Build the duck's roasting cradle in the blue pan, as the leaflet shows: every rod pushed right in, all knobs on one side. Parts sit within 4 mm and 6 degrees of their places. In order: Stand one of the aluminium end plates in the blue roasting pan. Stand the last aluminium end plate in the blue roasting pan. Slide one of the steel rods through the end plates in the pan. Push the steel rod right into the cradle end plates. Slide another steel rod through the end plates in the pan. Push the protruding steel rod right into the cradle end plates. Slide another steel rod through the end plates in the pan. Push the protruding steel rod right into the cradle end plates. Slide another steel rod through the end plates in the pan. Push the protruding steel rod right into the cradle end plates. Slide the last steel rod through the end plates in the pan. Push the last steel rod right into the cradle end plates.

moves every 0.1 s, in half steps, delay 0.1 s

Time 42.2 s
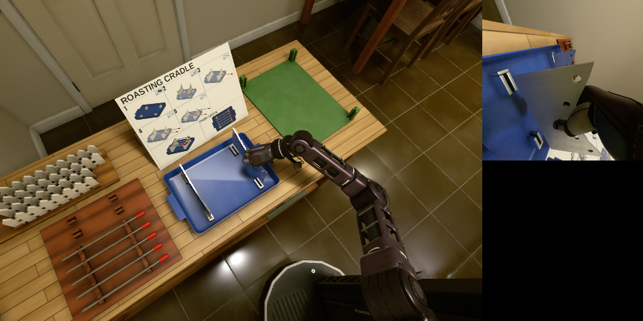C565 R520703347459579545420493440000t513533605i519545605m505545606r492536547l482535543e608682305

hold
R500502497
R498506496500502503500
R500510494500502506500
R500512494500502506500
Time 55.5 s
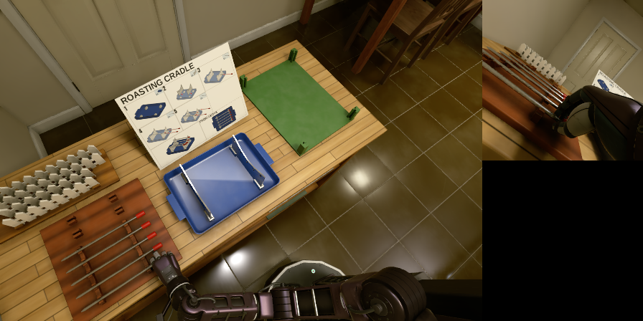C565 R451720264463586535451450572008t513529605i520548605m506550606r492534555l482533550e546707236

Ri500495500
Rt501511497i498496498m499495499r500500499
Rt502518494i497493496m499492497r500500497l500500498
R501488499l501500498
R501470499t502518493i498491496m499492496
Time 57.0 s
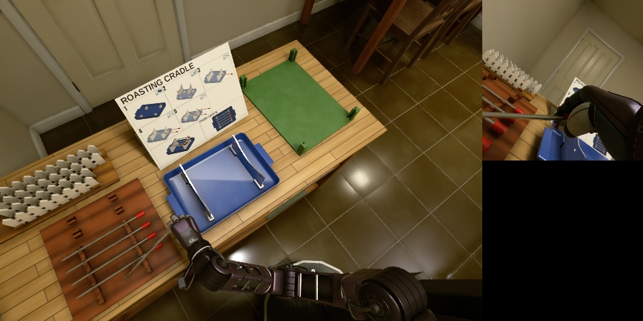C565 R468693292457579543455440566000t513536603i519542604m504542603r492534553l482533549e554711253

R581488589m500488492r500500498
R583496589t503527484i498485492m500488493r500500498l501500498
R583496589i497485492m500489493r499500498l500500498
R583498589499502499500
R585498588m500490494r499500498l500500498
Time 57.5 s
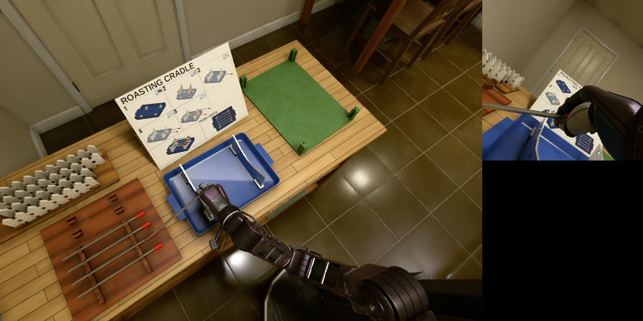C565 R487691314456579543455439566000t514537603i519542604m504540602r492535550l483533546e568713265

R585498588e574492561
R585498591
R585498591497500500500t501527484m500491495r500501498l500501499
R583498589
R585498588
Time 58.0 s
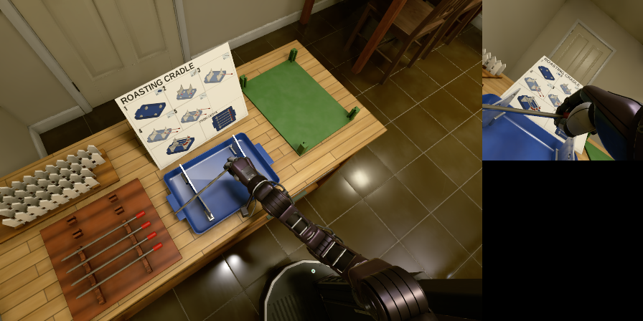C565 R505691334457580542455441567000t514537603i520542604m504540602r491536549l482533544e582711276

R585498588499502499500
R585500588
R585502585497500497500t498518491i496488494m500495498r500499499l500501499
R592506581496500496500t497516493i497489495m500496498
R596508573494500495500t498518491i496489494m500495497
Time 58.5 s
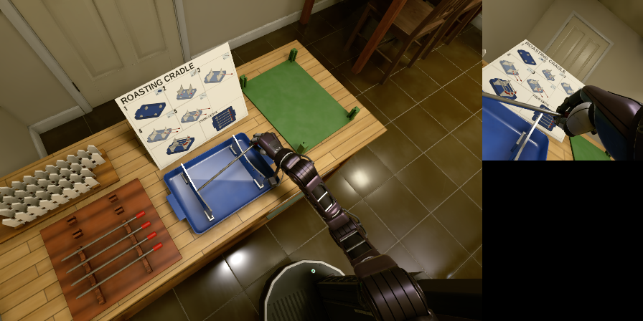C565 R528691358458581540454443568000t514537602i521541604m504540603r491537548l482535543e603702288

R598510571493502496500t499522488i495489494m500493495
R598512568491502495500t501526485i494489494m500491495
R598512568491502495500t502527484i495488493m501491494
R600512569490500493500i497486491
R600512569490500496500i497486492m499492495
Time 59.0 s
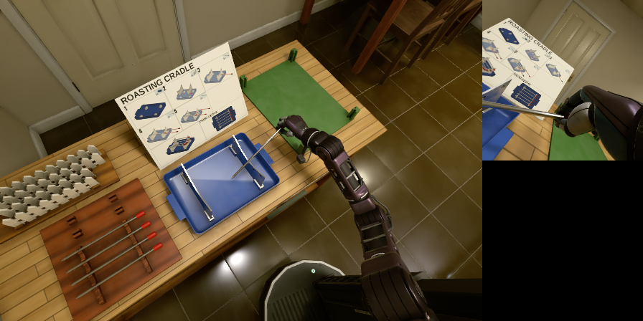C565 R551694375462586534452450572000t513537602i519541603m504540603r492537548l482535543e618690294

R597516566490500496500t501526485i496485492m500491495
R592524562491502495500
R571540547493502496500
R538558524496500496500m499489494
R510560504
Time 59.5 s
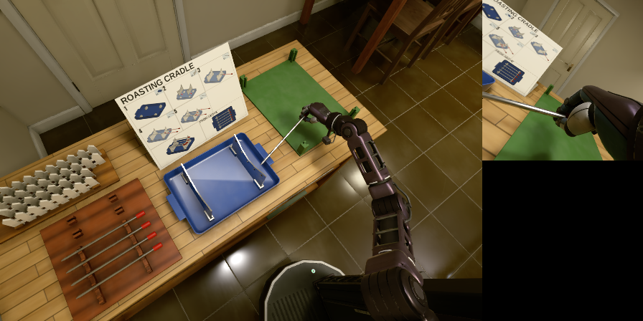C565 R573701390464589528451457576000t512539602i519540603m504541603r492537548l482535543e622682298

R497548494
R496528493500502500500i495485491
hold
hold
hold
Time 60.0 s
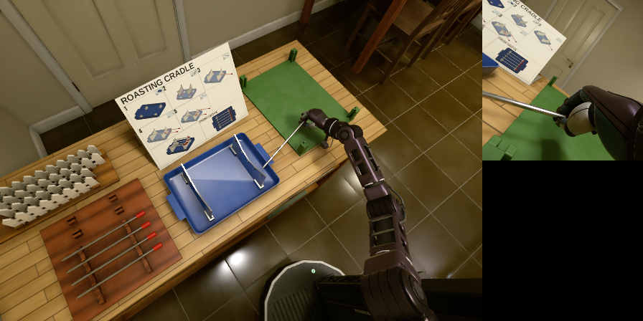C565 R573710389465590527451458576000t512539602i520540603m505541603r492536548l482535543e620685297

hold
Rt502525486
Ri495485491
hold
hold
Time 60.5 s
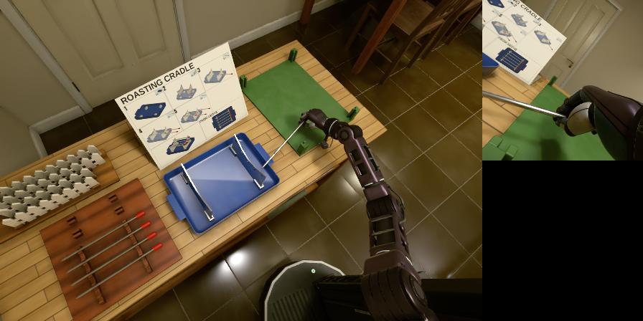C565 R573710389465590527451458576000t512539602i519540603m505541603r492536547l482535543e620685297

hold
Ri495484490
R496498496
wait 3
R501498496496506502500
R504500493490514502500
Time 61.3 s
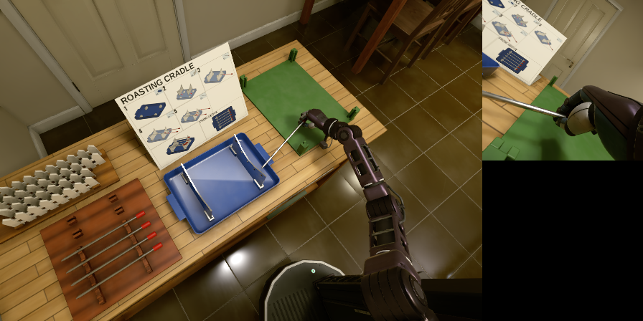C565 R572710389465590527451458576000t512539602i519540603m505541604r492536547l482535543e620685297

R502502489484520502500
R497502483483522503500t503525486
R491502480483522503500
R488504481483522503500
R488502483487518502500i495483490m499488493
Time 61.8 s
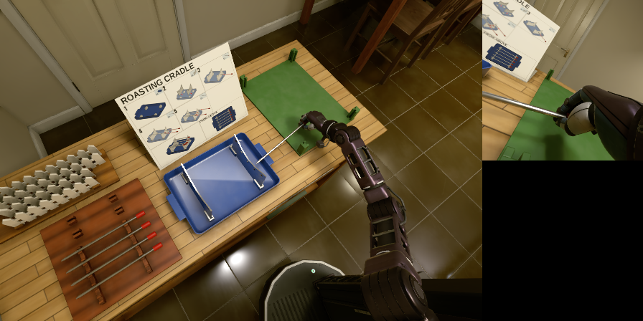C565 R572711386467592521465467588000t512539602i519540603m505541604r492536547l482535543e621687295

R491500486492512500500
hold
hold
hold
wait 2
R496498496500500503500i495483489
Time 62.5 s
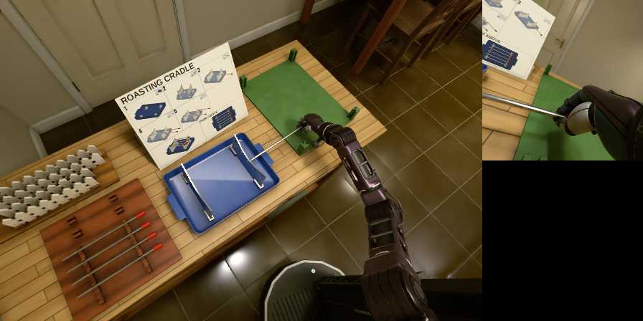C565 R571712385469593519472472592000t512539602i519539603m505541604r492536547l482535543e620688295

R494500495499500504500
R491500492
R488500489
R480500484
R477500481
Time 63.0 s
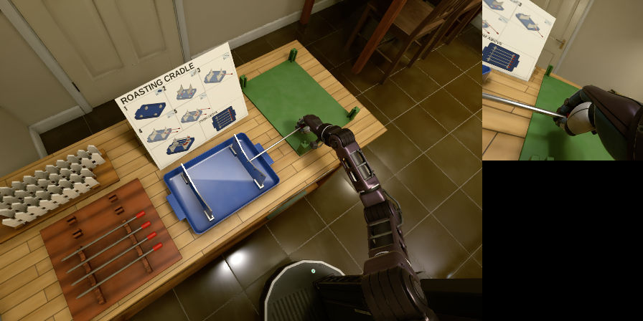C565 R568712383467593519472472592000t512539602i519539603m505540604r492536547l482535543e619689294

R481498485m499489493
hold
hold
Ri495483489
Rt504525486
R488498489
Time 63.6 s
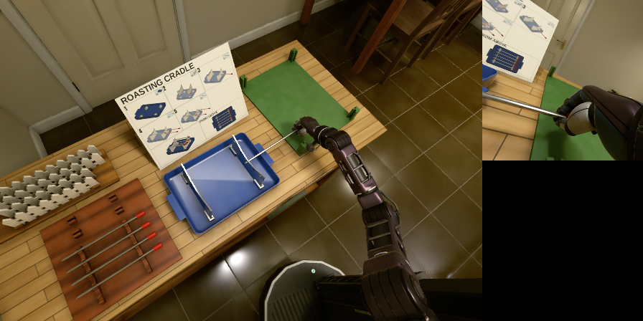C565 R566712381467593519472472592000t512539602i519539603m505540603r492536547l482535543e619690293

R471500475
R446504458500502500500
R425506443499502501500
R410508432497502503500
R407508429497502503500
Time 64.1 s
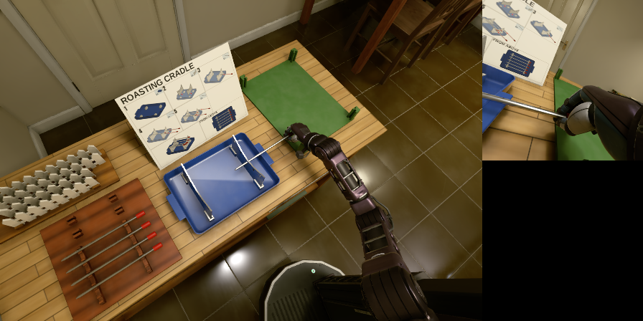C565 R553714372467592518474472592000t512539602i519539603m505540603r492536547l482535543e613697289

R406506431497502503500
R407504432496500504500
R413502438497500506500
R430502448
R452500463499500501500i495482489
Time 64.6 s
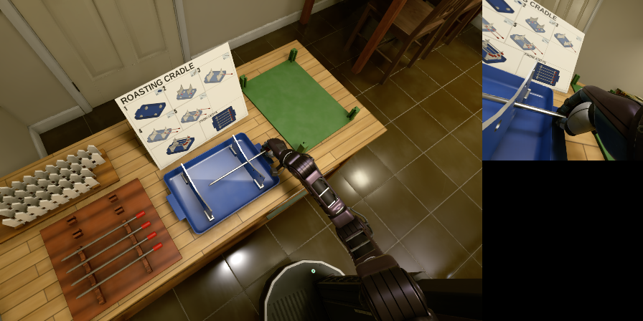C565 R534715358464592517475473593000t512539602i519539603m505540603r492536547l482535543e603704285

R471500478
R484498488
Ri495482488
hold
hold
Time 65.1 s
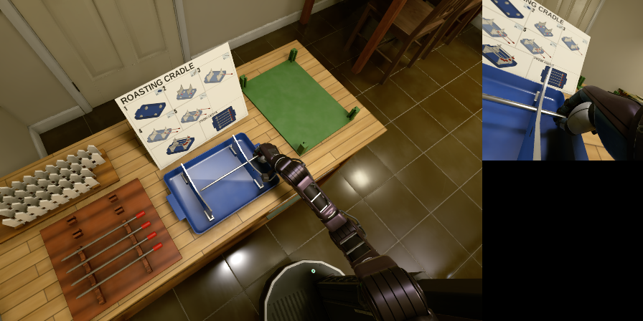C565 R528715354464592517475474593000t512538603i519539603m505540603r492536547l482535543e598706283

R494498495
R490498493499502501500
R487498490
R486498489
R481498485
R478498482
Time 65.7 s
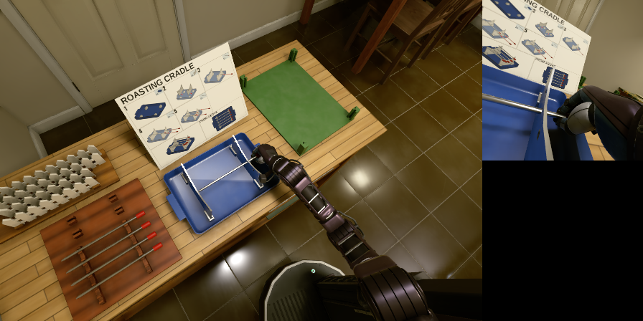C565 R526715353464592516476474594000t512538603i519538603m505540603r492536547l482535543e595707283

R483498486
R491498492t505525486
hold
hold
Rt502513494i497491495m500494497
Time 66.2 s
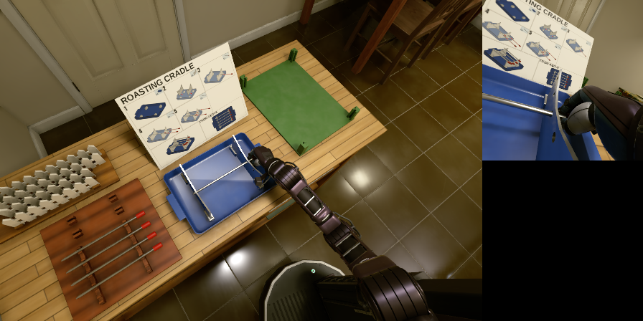C565 R523715351464592516476474594000t512538603i519538603m505540603r492536547l482535543e594708282

Rt499500500i500499500m500499500
Rt500498500i500502500m500502500
Rt499496500i499504500m499504500
Rt499489500i500509500m499513500r500500501l500500501
Rt500487501i500511501m500515501r500497503l500498504
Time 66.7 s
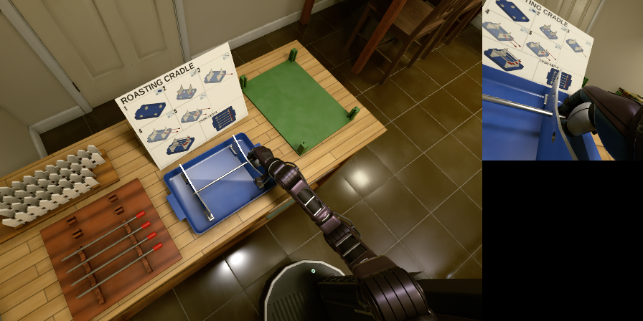C565 R523715351464592516476474594000t512533603i520543604m505545604r492536547l482535543e594708282

Ri500512501m500511501r500498505l500499503
Ri500508501r500499503l501499505
Rt500497501i500505501r500500502
Rr500500502l501499503
R507498504l500499502
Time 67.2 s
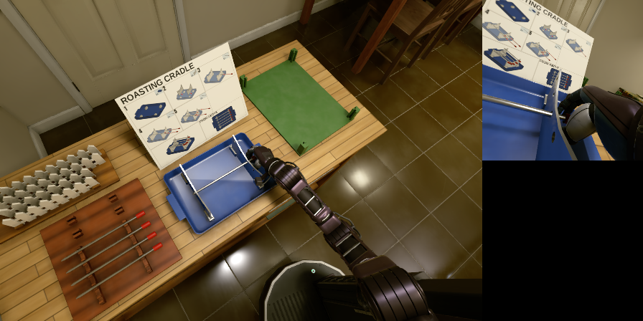C565 R523715351464592516476474594021t512522604i520556605m505556605r492534552l482533548e594708282

R519494515r500500502l500500501
R536490529504494501500r500500502l500500501
R549486541507480501500
R547482541513470501500r500500502
R525476532514466502500
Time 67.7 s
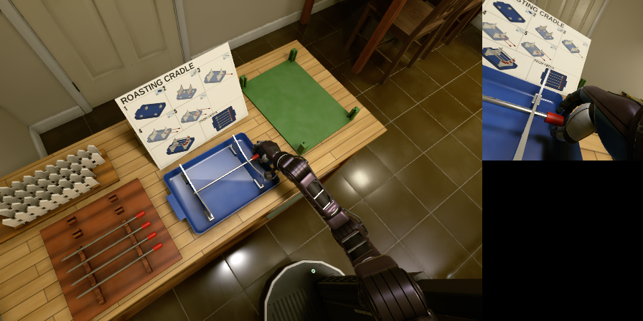C565 R530713357462591516469471591021t512522605i520556605m505556605r492534555l482533550e599705285

R496478507514466502500
R473486488511468502500
R464494477510476501500
R467498477506486500500
R477498481
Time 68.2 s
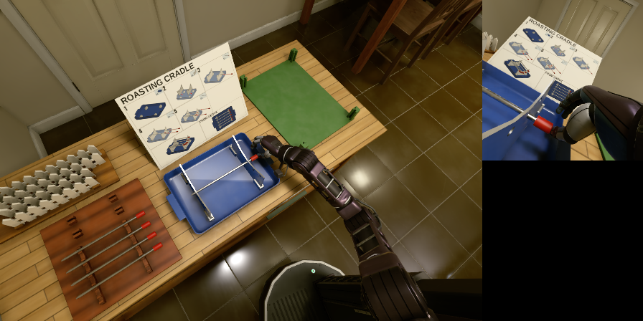C565 R527710357457589515448462577021t512522605i520556605m505556605r492534556l482533550e607698291

R487498488
R493500493
R496500496
hold
Rt501500500
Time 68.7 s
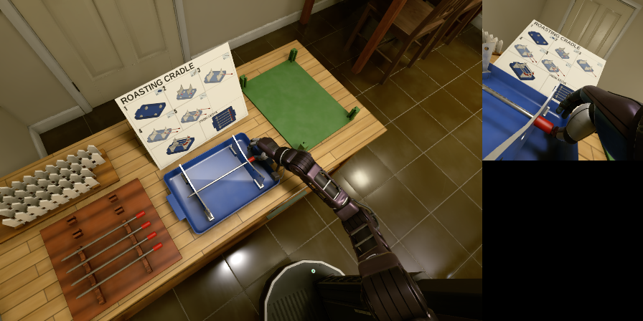C565 R525710356457589515448462577021t512522605i520556605m505556605r492534556l482533550e606699291

hold
R501496499
R513486507t502500500
R525470515501500501500
R522442512507500507500t501500500
R506420500514500511500t499500500
R478416471520502511500t499500500
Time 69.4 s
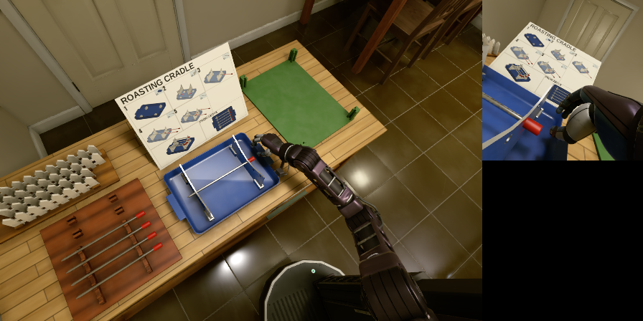C565 R529702358455587517449459575021t513522605i520556605m505556605r492534556l482533550e609696292

R452428446520502508500
R431458424517502505500
R421482415511502502500
R418496409510504501500
R418498409508504500500
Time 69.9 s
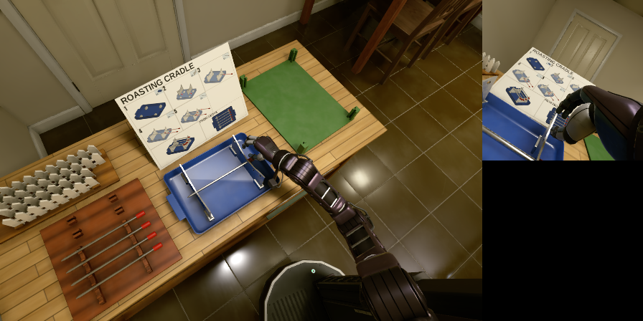C565 R515691344451582529453446570021t513522605i520556605m505556605r492534556l482533550e597704287

R419498408510504498500
R419500408510504498500
R418500409510504498500
R418500409508502500500e424516458
R418500409508502500500e425510457
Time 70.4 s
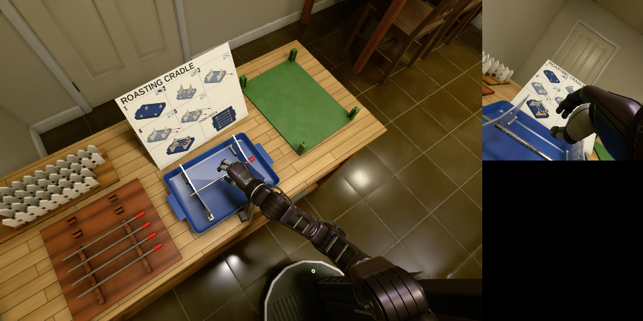C565 R496690323453580538455441567021t513522605i520556605m505556605r492534556l482533550e578711277

R421500409508502500500e425510446
R419502408510504498500e417512416
R419504408e421506409
R421514409506502497500
R425524410501502496500
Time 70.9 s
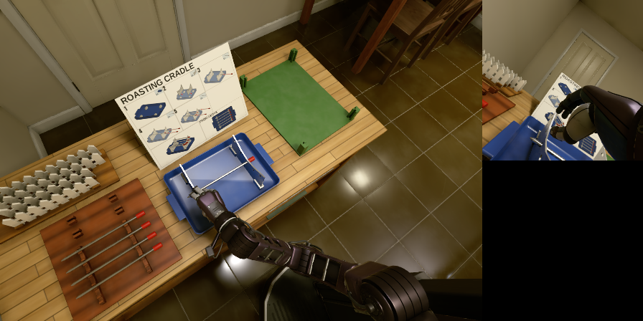C565 R476691301455578544456438565021t513522605i520556605m505556605r492534556l482533550e559712259

R429538414497500494500e453490442
R432546414491500495500e458488455
R437552418490500493500e461486460
R438552423490500493500
R445548430490498493500
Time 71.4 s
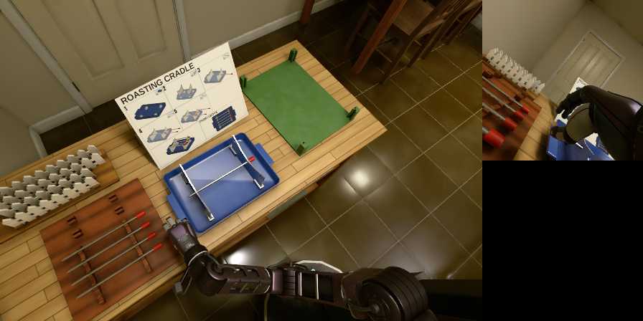C565 R459701281460581542454443567021t513522605i520556605m505556605r492534556l482533550e548709246

R453540439491498495500
R466530454493500496500
R478520468
R490510482
hold
